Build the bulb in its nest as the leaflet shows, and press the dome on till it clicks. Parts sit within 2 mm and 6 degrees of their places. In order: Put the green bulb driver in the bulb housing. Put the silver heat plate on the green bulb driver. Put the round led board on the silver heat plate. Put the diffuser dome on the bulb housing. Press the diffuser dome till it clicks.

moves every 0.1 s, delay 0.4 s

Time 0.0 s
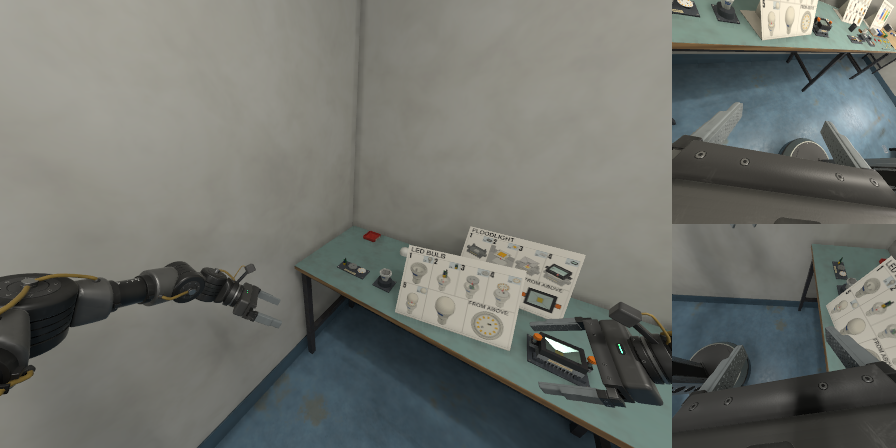C527 R601608317441565547544477587110e659585230 L459640371581558507527474407110e386568307 E498527

hold
B502500499
B507500496
B514500491
B521500486
B528500482
B535499477
R501501501 L501501502 B541499473
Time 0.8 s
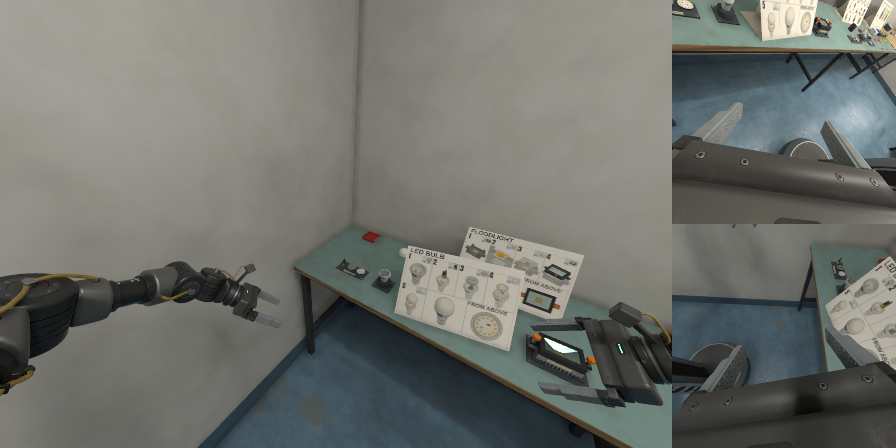C527 R601607318441565548544477587110e659585231 L459639371581558507527474407110e385568307 E498527

B547499471
B552499469
B557498464
B560498461
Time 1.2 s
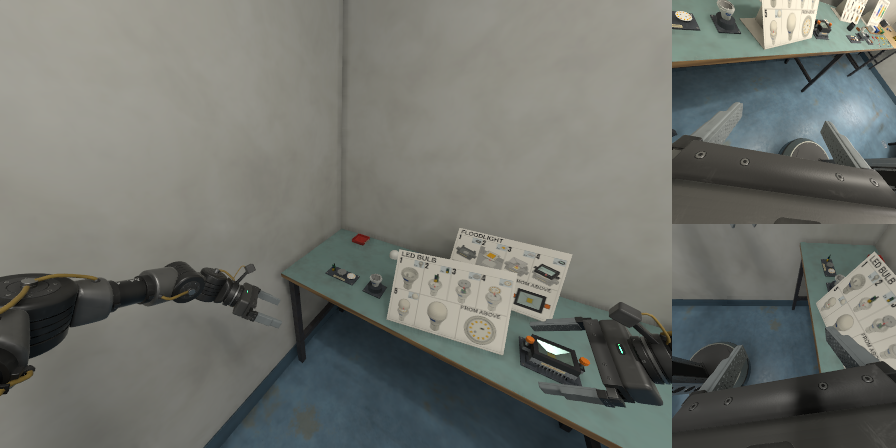C527 R601608318441565547544477587110e659585230 L459640371581558507527474407110e385568303 E498527

B565497459
B568497458
B569497458
B571497457
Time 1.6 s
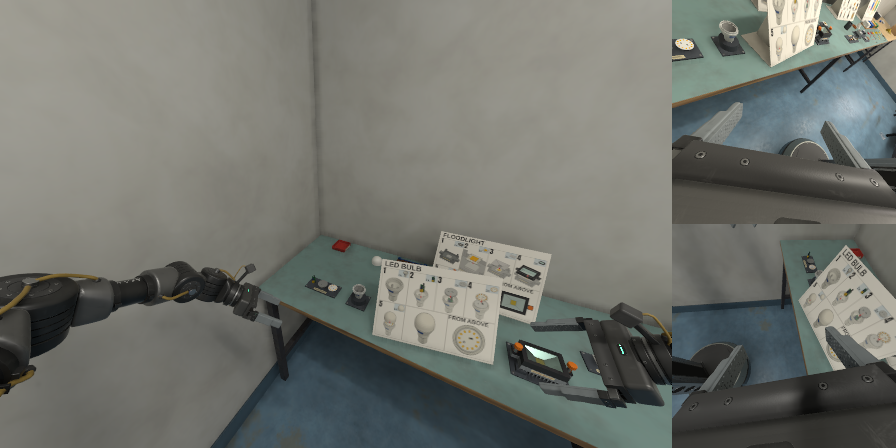C527 R601608317441566547544477587110e659585229 L459640371581558507527474407110e385568302 E498527

B572497455
B572497455
B571497456
L502499499 B571497456
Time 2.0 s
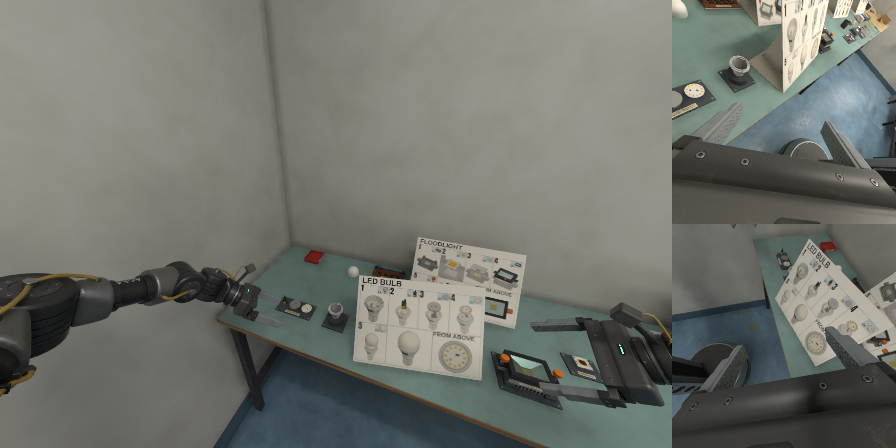C527 R601608317441566547544477587110e658585229 L459640371581558507527474407110e384568301 E498527

B568497458
B565497460
L500499499 B561498463
B558498465
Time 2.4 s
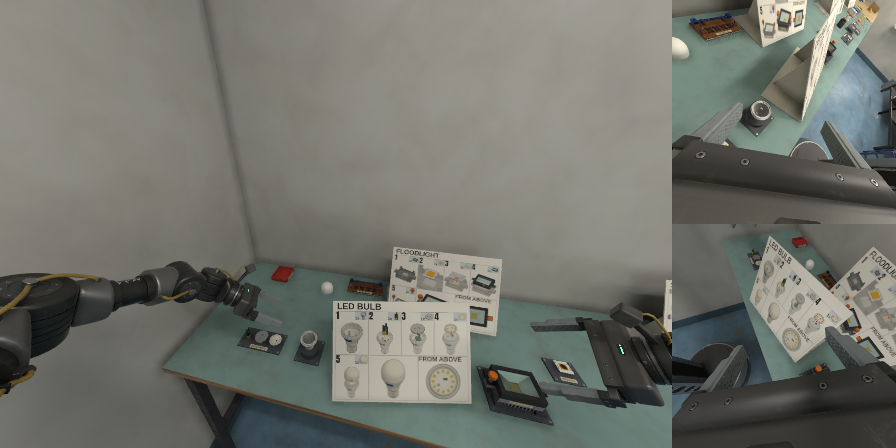C527 R601608317441566547544477587110e659585229 L459640371581558507527474407110e385568301 E498527

B552498467
B547498470
L500499498 B542499475
R500499498 B536499479
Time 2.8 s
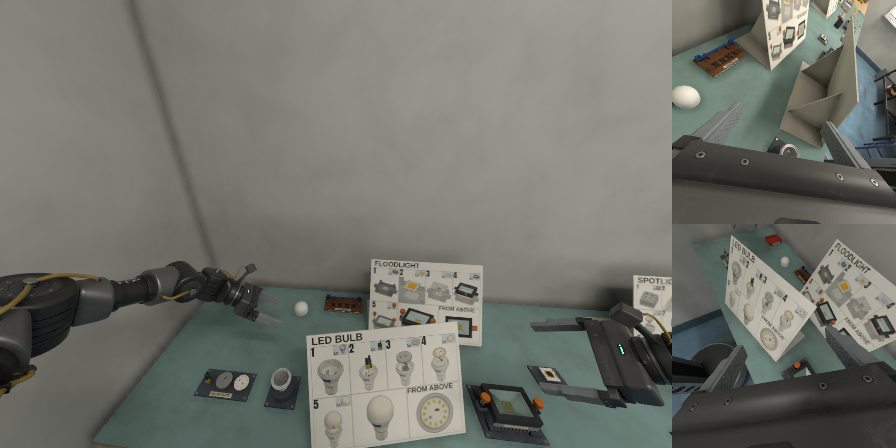C527 R601608317441566547544477587110e658585229 L459640371581558507527474407110e385568302 E498527

B529499482
R499499499 L499499498 B522499486
B515499492
B508499496
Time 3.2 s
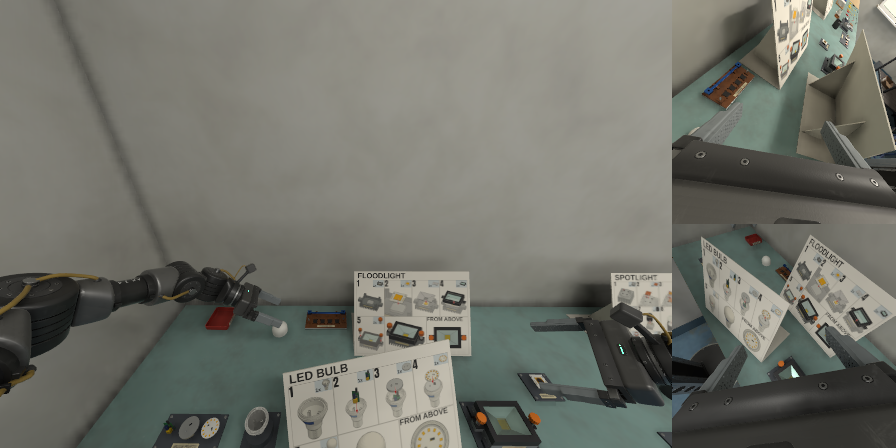C527 R601608317441566547544478587110e658585229 L459640371581559507527474407110e385568304 E498527

hold
hold
hold
hold
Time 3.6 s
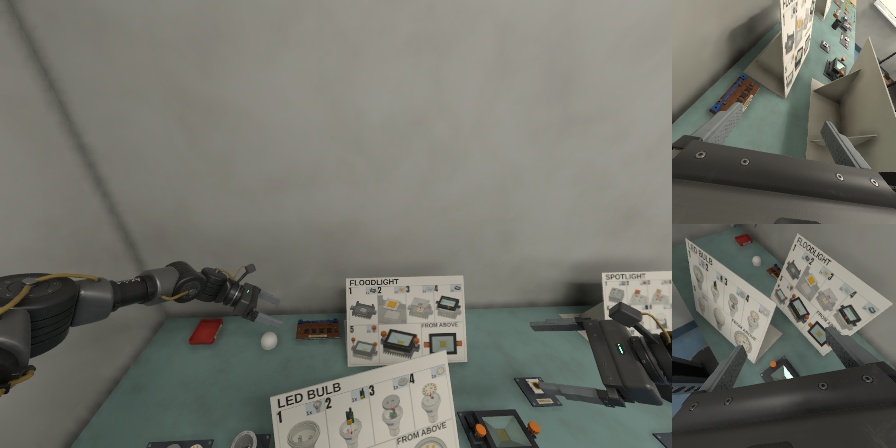C527 R601608317441566547544478587110e658585230 L459640370581559507527474407110e385568306 E498527

R500500501
hold
hold
hold
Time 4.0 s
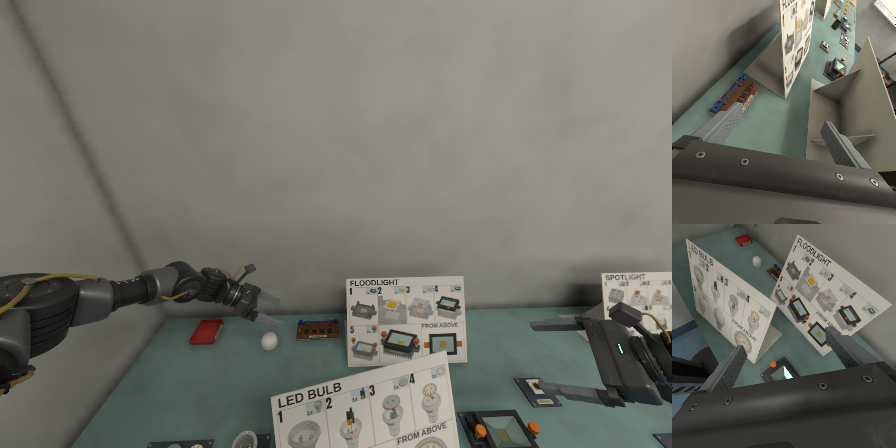C527 R601608318441565547544477587110e659585231 L459640371581558507527474407110e386568307 E498527

B500500500 E502502
E519518
E548547
E580577
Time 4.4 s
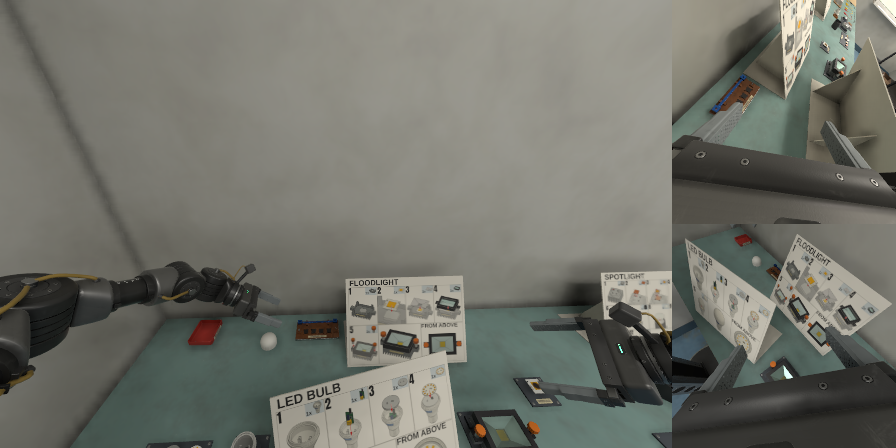C527 R601608318441565547544477587110e659585230 L459640371581558507527474407110e386568307 E498527

E599596
E598595
E576574
hold
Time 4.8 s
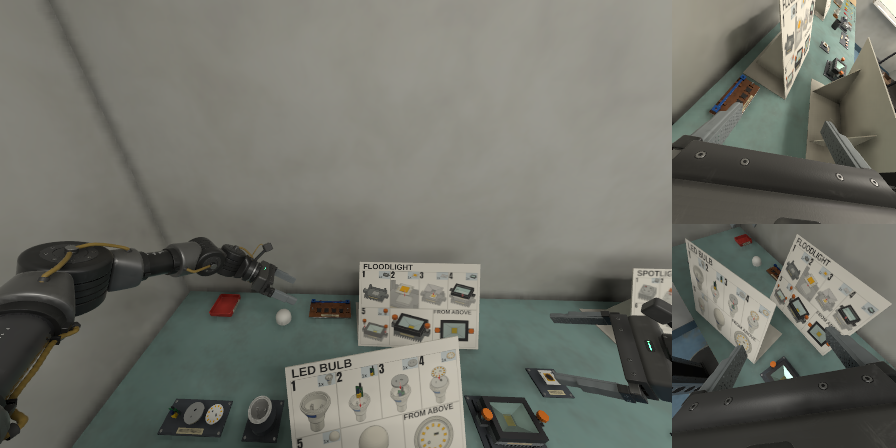C534 R611605306447565554554477581110e658582213 L476637375581558498516474405110e396565320 E504533

hold
hold
hold
hold
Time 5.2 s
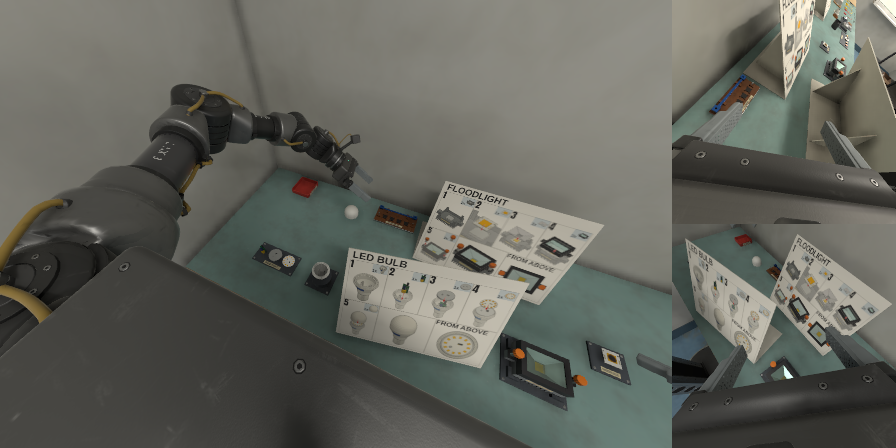C555 R633597263471565570581477554110e641574159 L535629379574558467479474406110e440557358 E526555

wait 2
L491502498500497502496
L480505496500493504485
L462509492500487507500
L448513489500482510480
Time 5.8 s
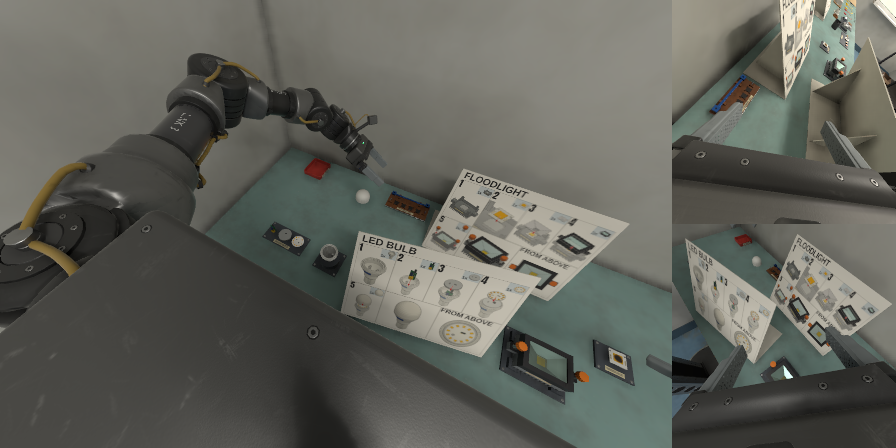C557 R635596258474565571583477551110e638573154 L541628378573558464475474407110e445556362 E529557

L437515487500479513500
L433515486500478514489
L433516486499477514500
L433517485499477514488
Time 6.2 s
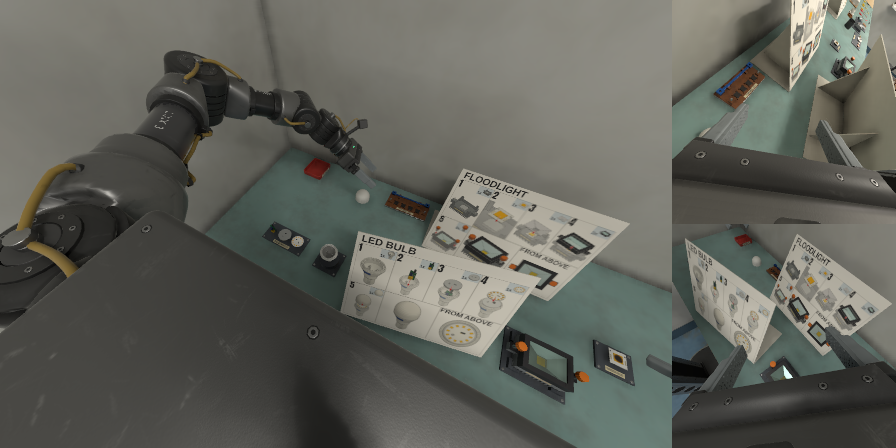C557 R634596258474565571583477551110e638573154 L528632375572565476493473404083e429554360 E529557

L433517486500477513500e453494477
L432516486500478513488
L431516485499477514500
L431516484499477514489
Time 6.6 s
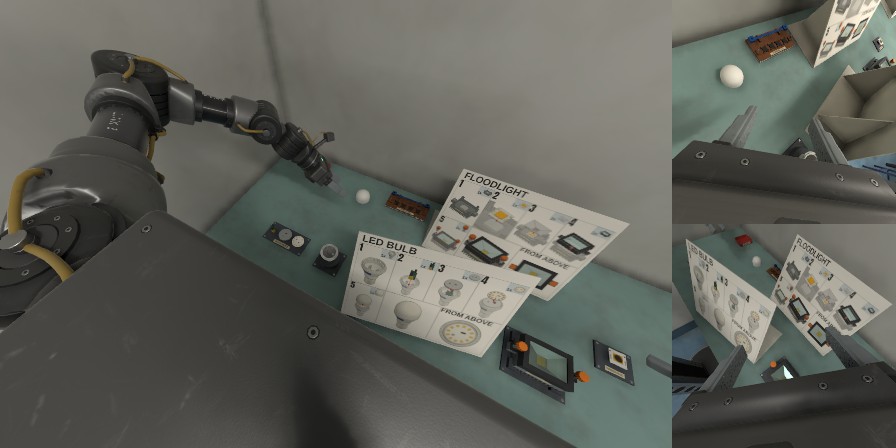C557 R635596258474565571583477551110e638574154 L501638370562578497528474408060e406552352 E529557

L431517484500477514500
L432517485500478514489
L434517485499478514500
L438519487499480513497
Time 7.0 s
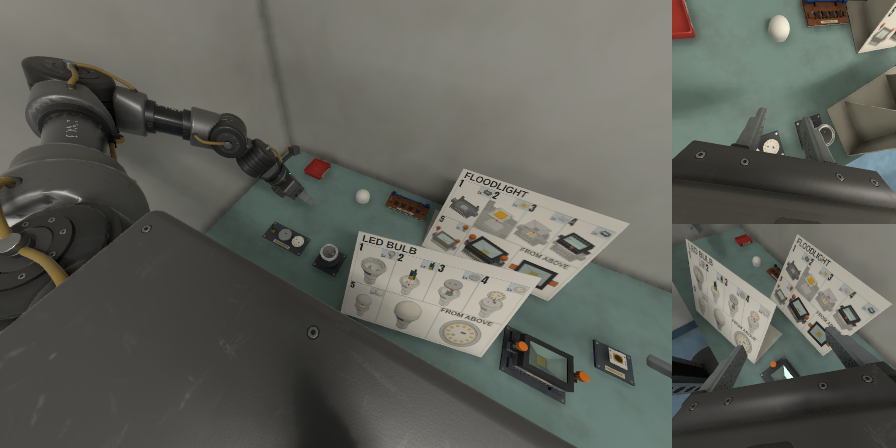C557 R635596258474565571583477551110e638573154 L477643365548587513556481420041e394551345 E529557

L454523492499485510500
L471525498500490507500
L488522502500495504500
L497517504
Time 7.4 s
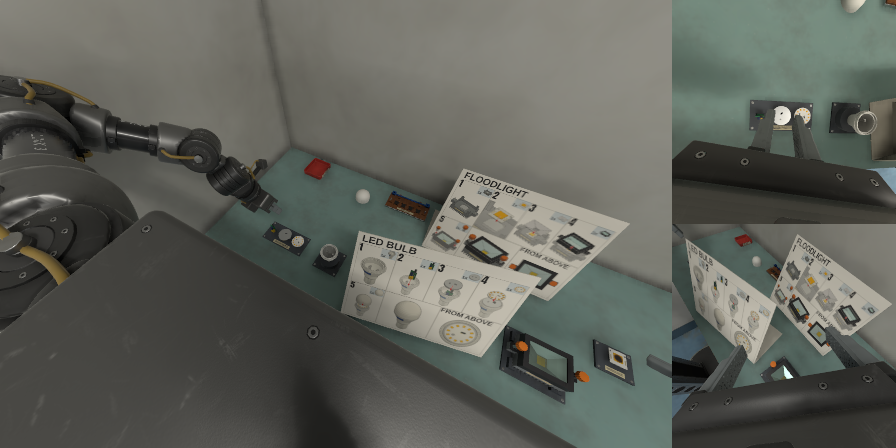C557 R635596258474565571583477551110e638573154 L450650359525594524581493441022e381552334 E529557

L501510503
hold
L500500499
hold
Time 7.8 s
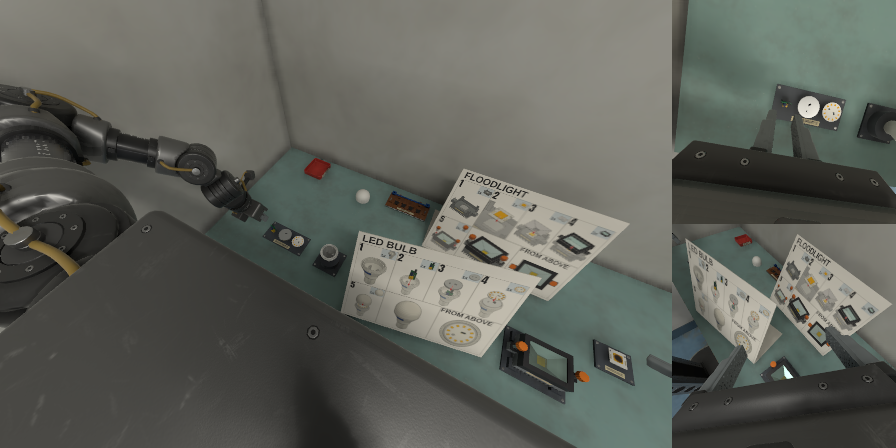C557 R635596258474566571583477551110e638573154 L440659358514595526588500452022e379554332 E529557

hold
hold
hold
hold
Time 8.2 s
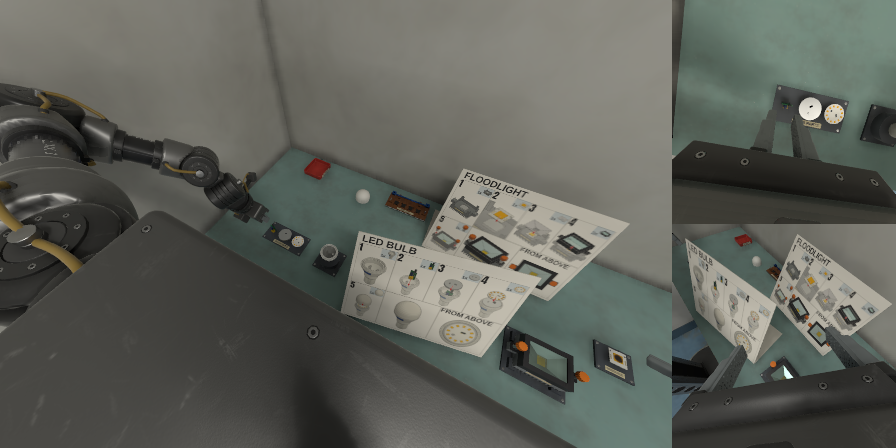C557 R635596258474565571583477551110e638573154 L440660358514595526587500452022e380555333 E529557

L502505501
L504512501500500500497e506508505
L507522503e510515508
L509528504e513520509
L509527504500500499497e515517510
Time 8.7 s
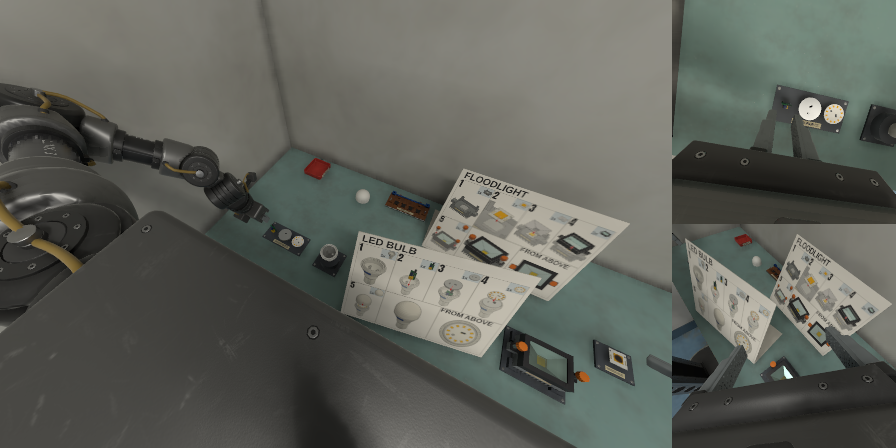C557 R635596258474565571583477551110e638573154 L440660358514595526587500452022e381555334 E529557

L506521503
L503513502
L501508501
hold
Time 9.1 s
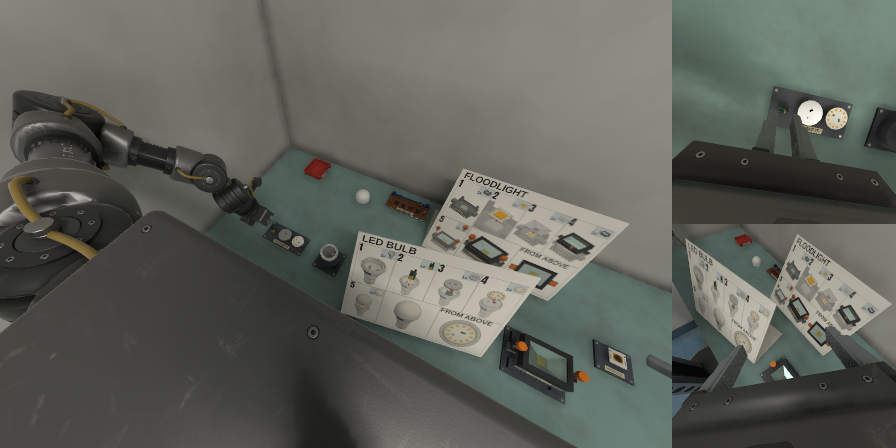C557 R635596258474566571583477551110e638573154 L443668359514596526587500452019e384560336 E529557

hold
hold
L500500500500500500482
hold
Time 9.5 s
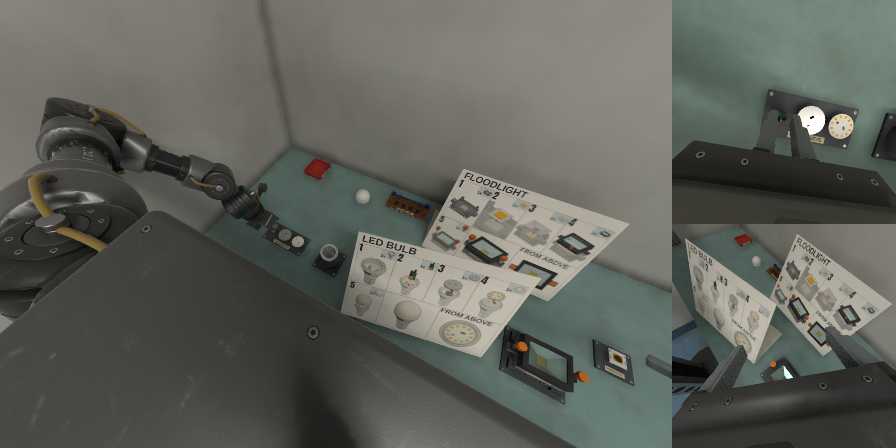C557 R635596258474566571583477551110e638574154 L444675360515595526587500451019e388564339 E529557

hold
hold
hold
hold
hold
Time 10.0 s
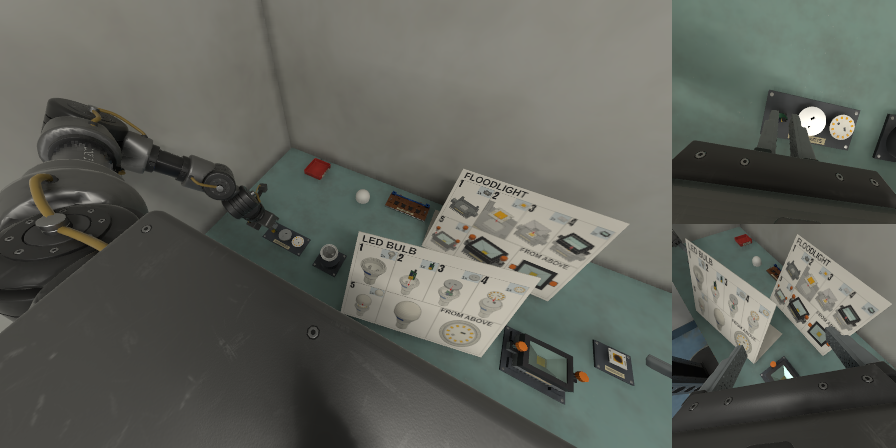C557 R635596258474565571583477551110e638574154 L444675360515595526587500451009e388564339 E529557

hold
L500496500
L500492500
L500485500
L500480500
L502480499
L505483497
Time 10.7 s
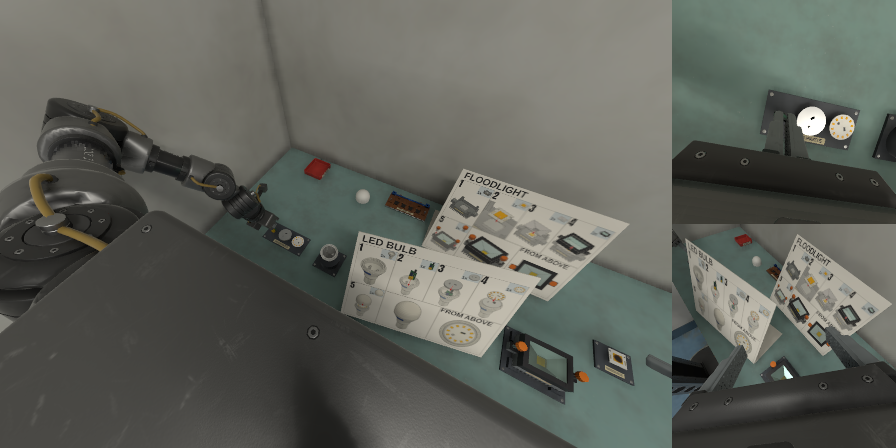C557 R635596258474566571583477551110e638574154 L444675360515595526587500451005e388564339 E529557

L513482493
L521478489
L531475483
L538475480e531495525
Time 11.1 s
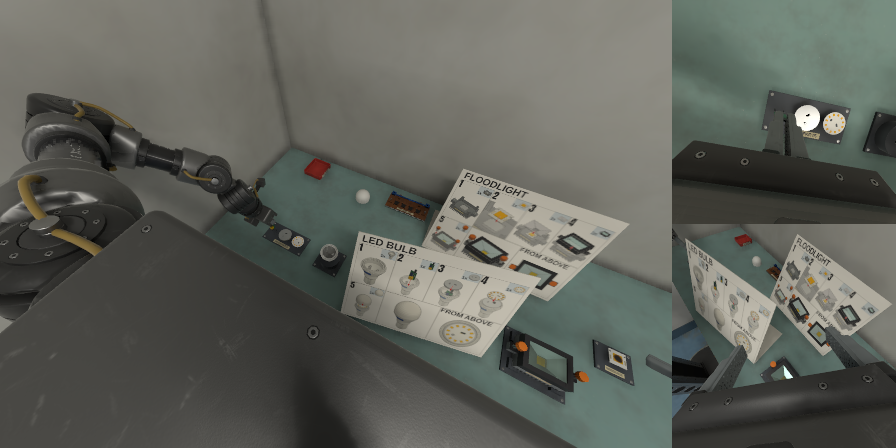C557 R635596258474565571583477551110e638574154 L445668360515595526587500451005e385561337 E529557

L542480478e544497531
L544486477e555498535
L545493476e566500535
L547497474
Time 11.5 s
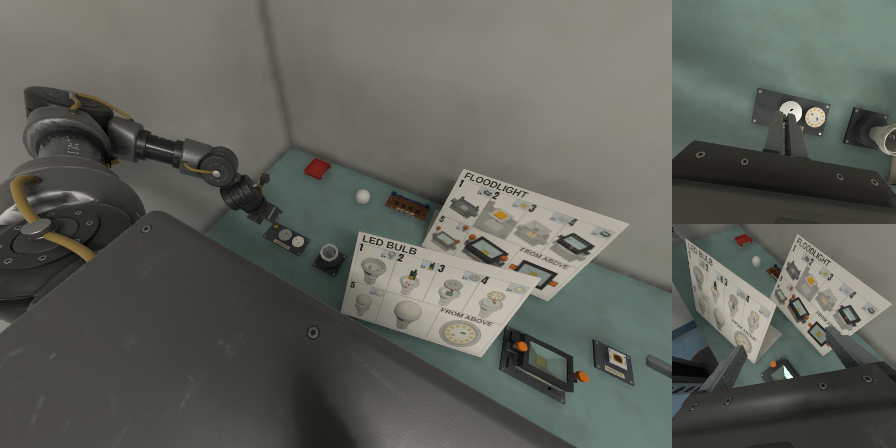C557 R635596258474566571583477551110e638574154 L452659356515595526587499452005e388559340 E529557

L547500474
L547501474
L545502475
L542504477
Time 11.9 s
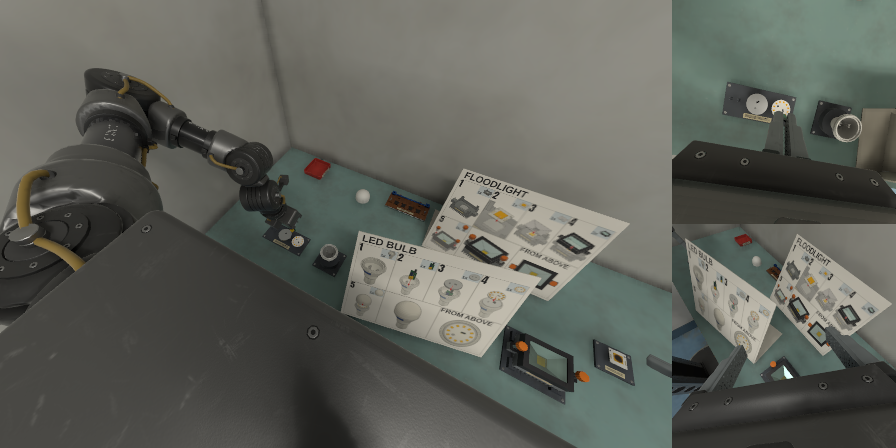C557 R635596258474566571583477551110e638573154 L470653347515595526587499451005e409558353 E529557

L533509481e561508498
L523513487e540510496
L512513493e519511496
L504510497e505509498
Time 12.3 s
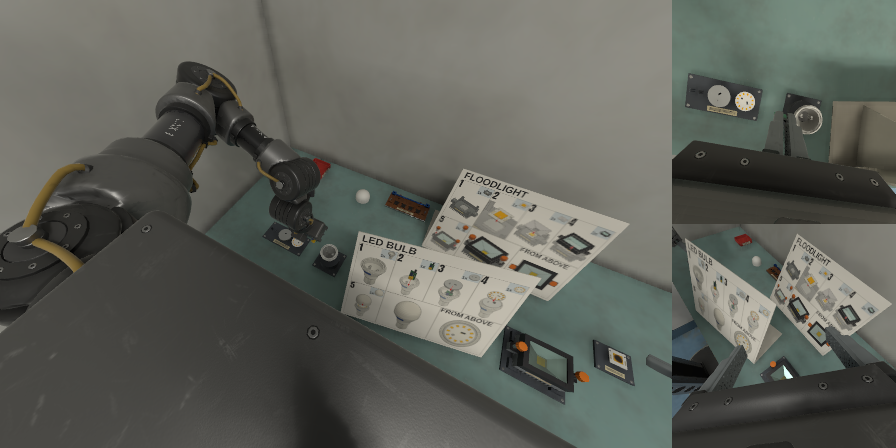C557 R634596258474566571583477551110e638573154 L488653336515595526587500451005e442560361 E529557

L500506499e499505499
hold
hold
hold
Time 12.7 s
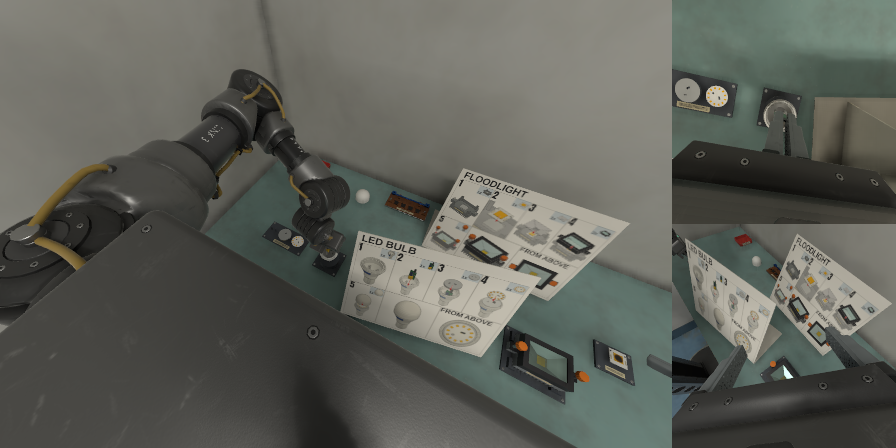C557 R634596258474565571583477551110e638573154 L498657331515595526587500451005e460563360 E529557

hold
hold
hold
hold
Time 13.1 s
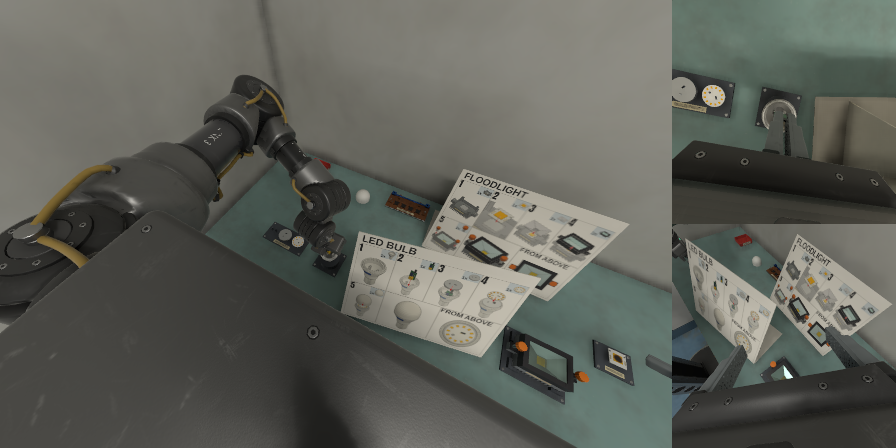C557 R635596258474566571583477551110e638574154 L499659330515595526587500451005e460565360 E529557

hold
hold
hold
L500502500
L499504500
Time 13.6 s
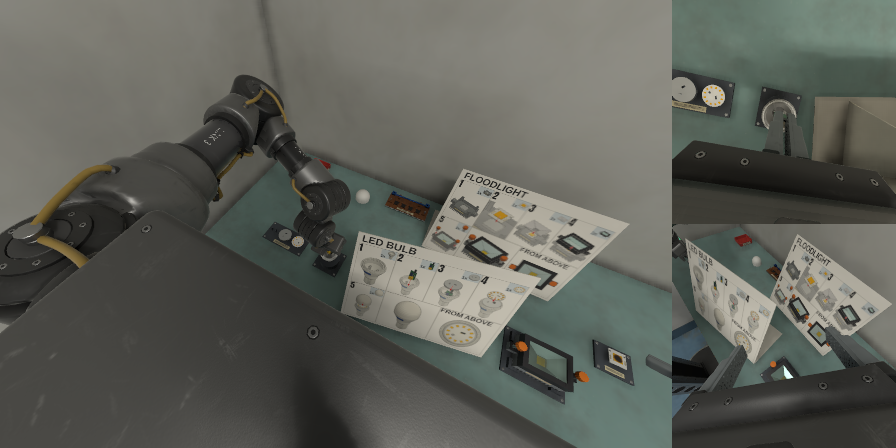C557 R635596258474565571583477551110e638574154 L499659330515595526587500451005e460565360 E529557

L499506500
L499506500
L500506500
L500504500
L500503500
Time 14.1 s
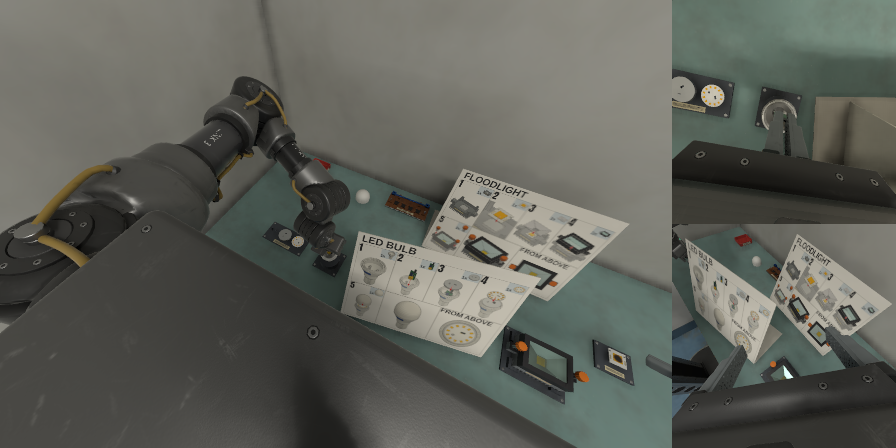C557 R635596258474565571583477551110e638574154 L499660330515595526587500452005e460566360 E529557

hold
hold
hold
L500501500
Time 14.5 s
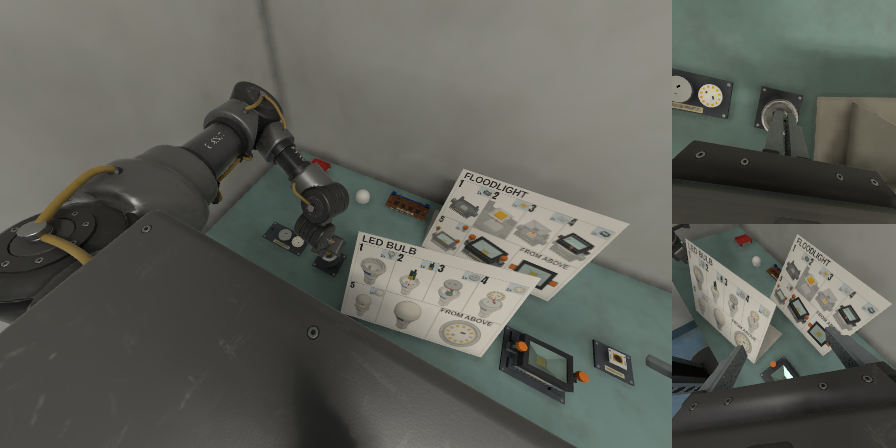C557 R635596258474565571583477551110e638574154 L499662330515595526587500452005e459568359 E529557

L500503500
L500506500
L500508500
L499509500
L499509500
L500507500
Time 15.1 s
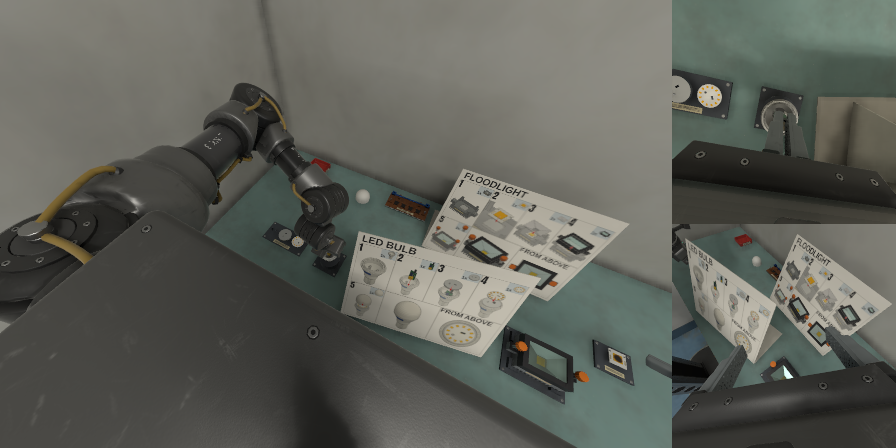C557 R635596258474565571583477551110e638574154 L499663330515595526587500451005e459568359 E529557

L500505500
hold
hold
hold
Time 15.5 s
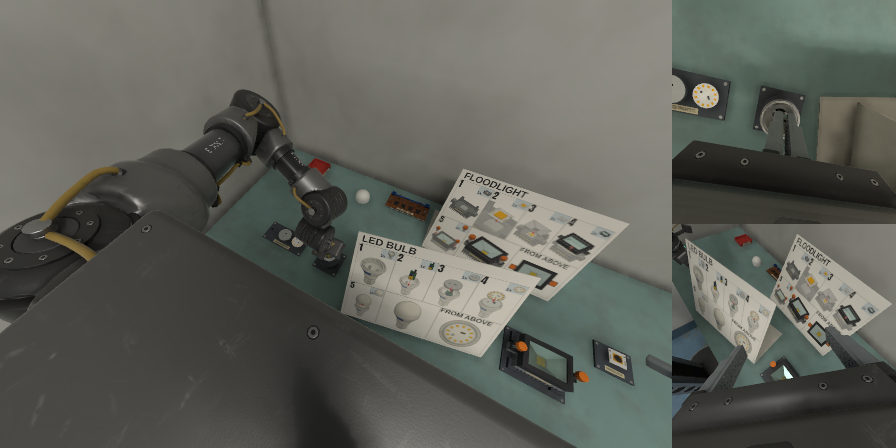C557 R635596258474565571583477551110e638574154 L498667330515595526587500451005e457572359 E529557

L500500500500500500510
L500500500500500500508
hold
hold
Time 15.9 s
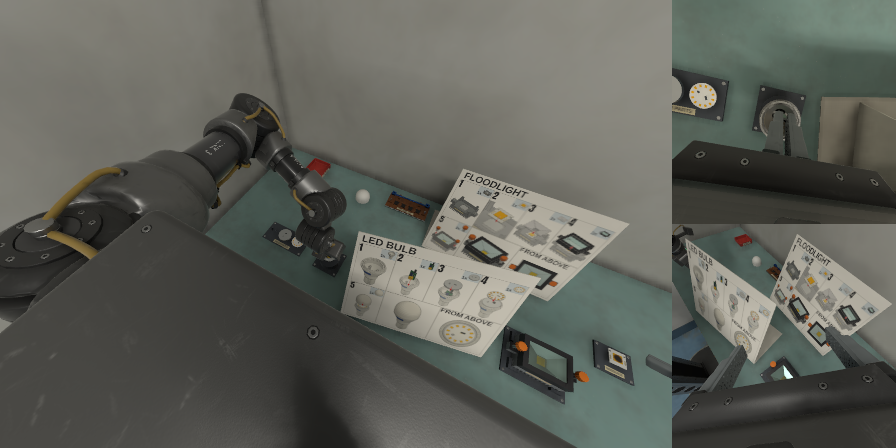C557 R635596258474565571583477551110e638574154 L498668330515595526587500451005e457573358 E529557

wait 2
L500498500
L500494500
L500489500
L499486501500500500525
L492488505500497500500
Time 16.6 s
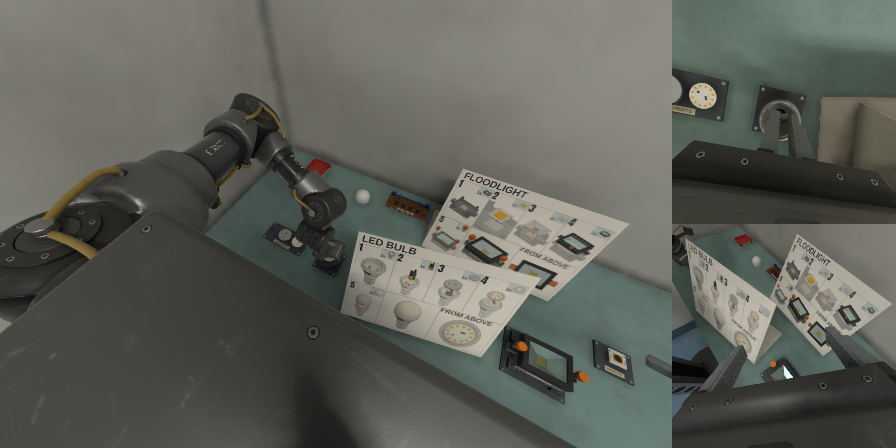C557 R635596258474565571583477551110e638574154 L499668330515595526587500451013e457573358 E529557

L481493510500493500540
L465496520499487500540
L452497527499482500533e442488502
L443499533499479500500e430486497
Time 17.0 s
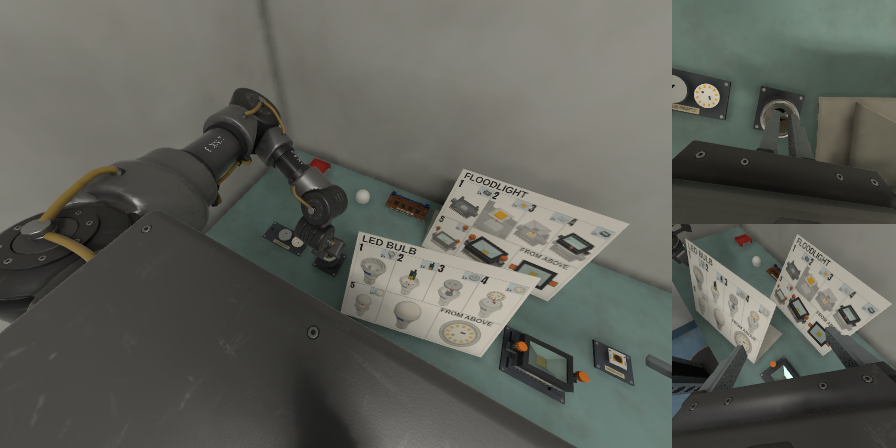C557 R635596258474565571583477551110e638574154 L498664330515595526587500451013e458570359 E529557

L440503534499478501500
L443512533499479501500
L448522529499481500500
L458529524500484500500
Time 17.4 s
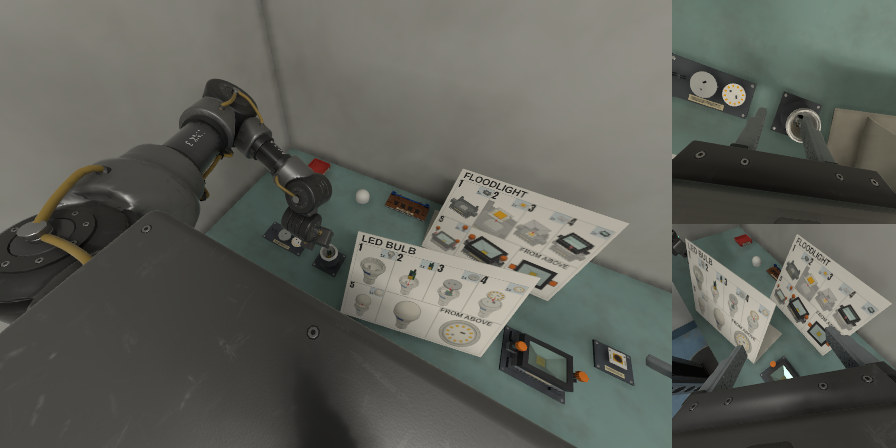C557 R634596258474565571583477551110e638574154 L486662338511596527594499466056e443566360 E529557

L468531518500488500500
L482524511500493500500
L492514505
L499506501
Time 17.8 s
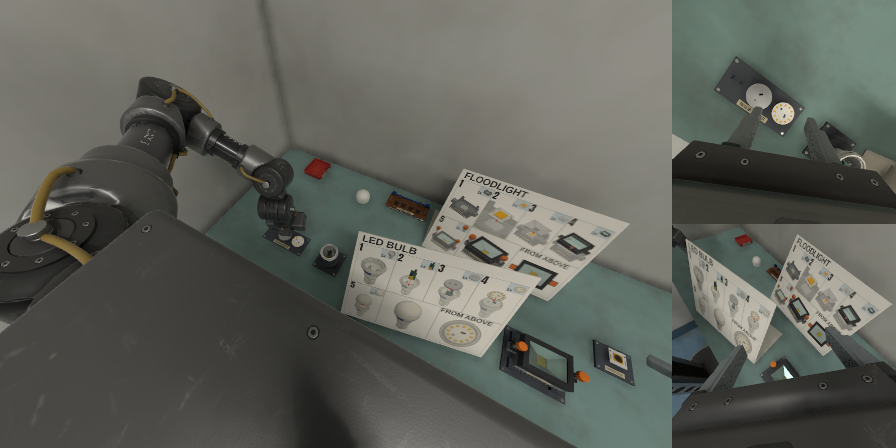C557 R635596258474565571583477551110e638573154 L464666351502596528600500494060e416564355 E529557

hold
hold
hold
hold
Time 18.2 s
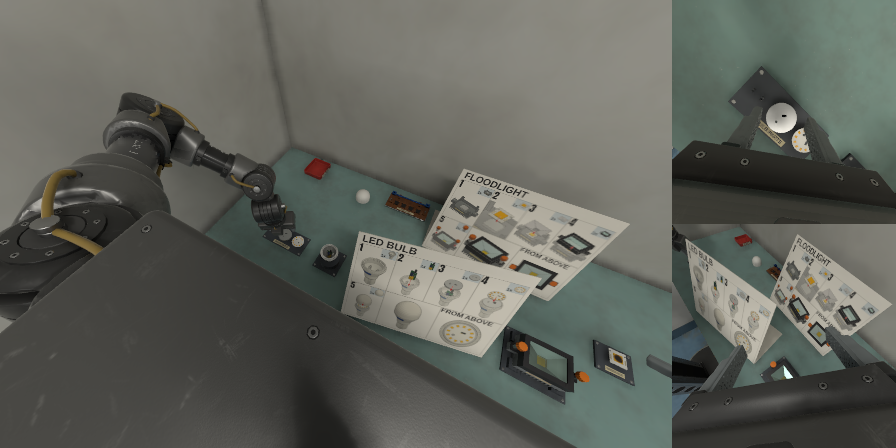C557 R635596258474566571583477551110e638573154 L455676356498596527600500506060e409569351 E529557

hold
hold
L500501500
L499504500500500500497
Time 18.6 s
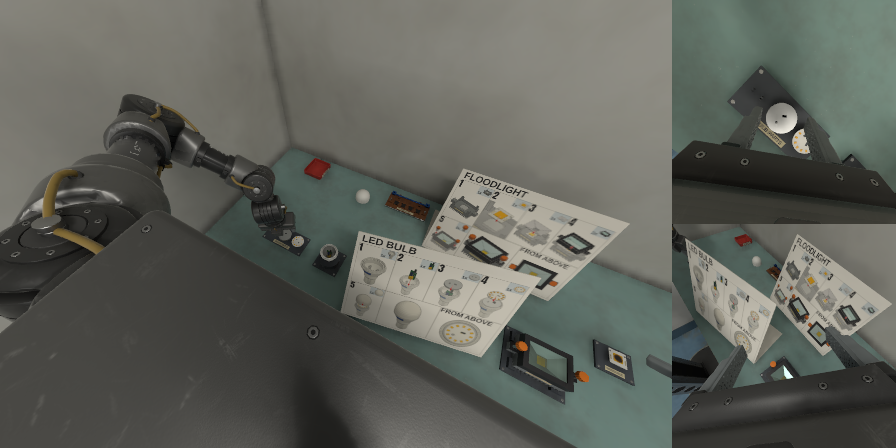C557 R635596258474565571583477551110e638573154 L455676356498596528600500506060e408569351 E529557

L499508500e504502501
L500511500
L500510500
L499508499
L500505499
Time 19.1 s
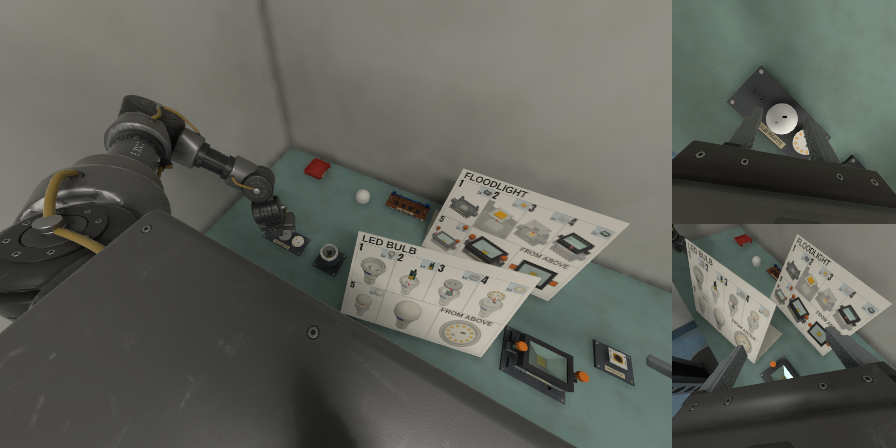C557 R635596258474565571583477551110e638573154 L455677356498596528600500506057e408569351 E529557

L500504500
hold
hold
hold
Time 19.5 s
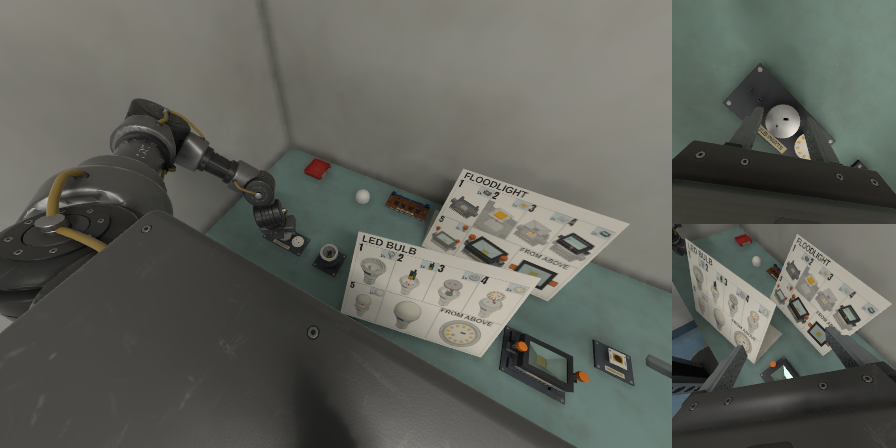C557 R635596258474566571583477551110e638574154 L455681356498596528600500506057e410571351 E529557

L500500500500500500488
hold
hold
hold
hold
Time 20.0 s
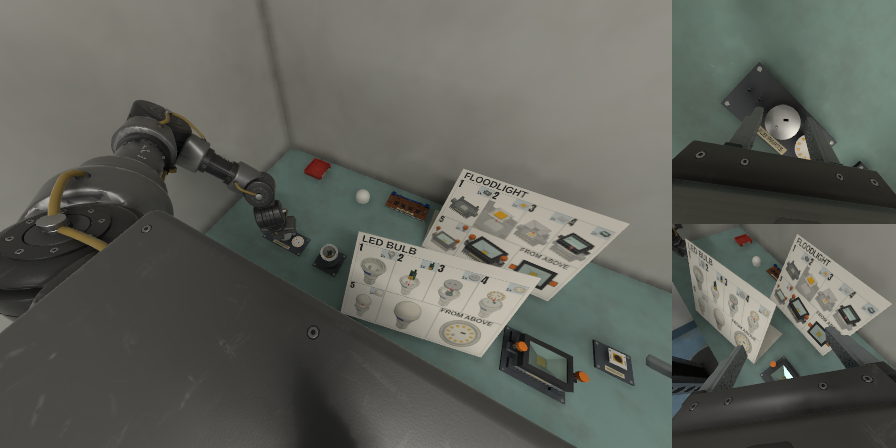C557 R635596258474566571583477551110e638574154 L455682356498596528600500506057e410572351 E529557

hold
L500498500
L500495500
L500491500
L501487499
L506485497500503500500
L513483493500506500500
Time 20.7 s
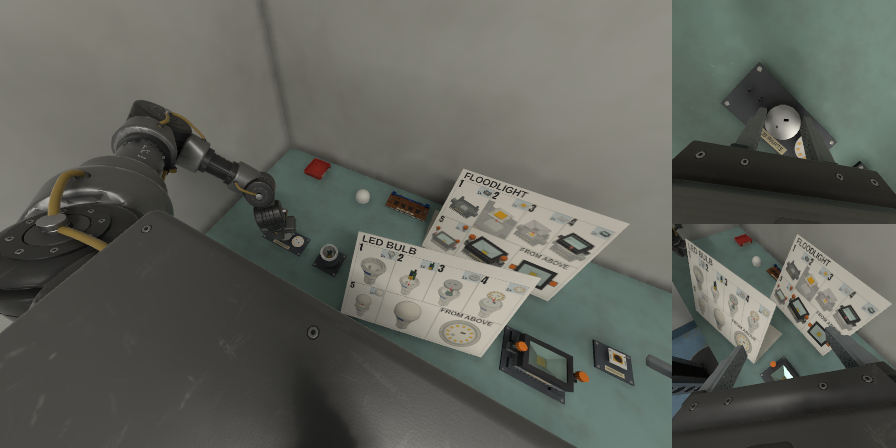C557 R635596258474565571583477551110e638574154 L455682356498596528600500506048e410572351 E529557

L524476486500511500500
L534468480500516500500
L543466476500520501500e540487518
L548471473500522501500e552488520
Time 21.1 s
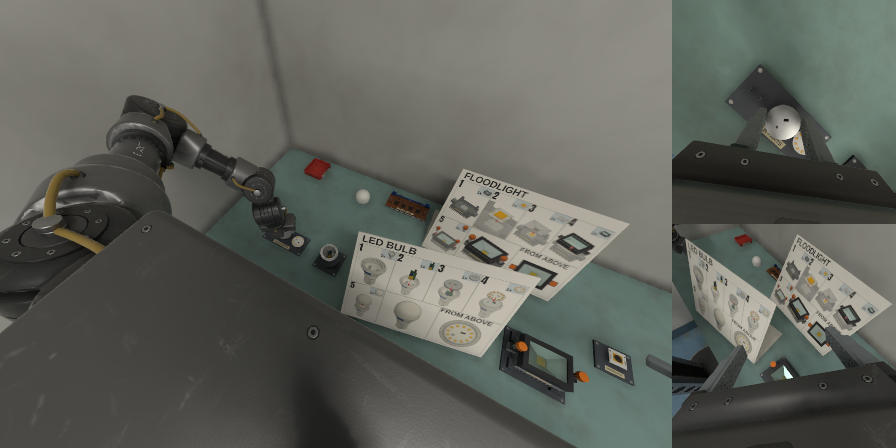C557 R635596258474565571583477551110e638574154 L456677355499596528600500505048e409569351 E529557

L553482470500525501500e562495517
L555492469500526500500e563502511
L552500470499525500500
L545504474499521500500
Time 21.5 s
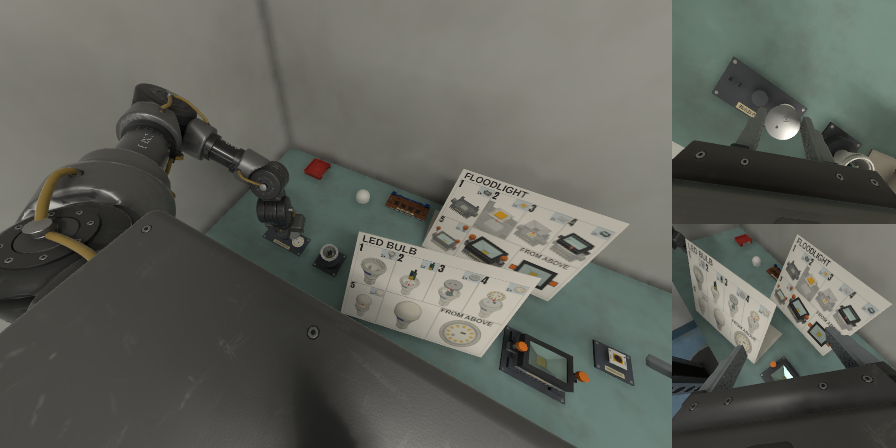C557 R635596258474566571583477551110e638574154 L468666348505596528599499484048e418565355 E529557

L530506481500514500500
L517505490500508499500
L507503495
hold
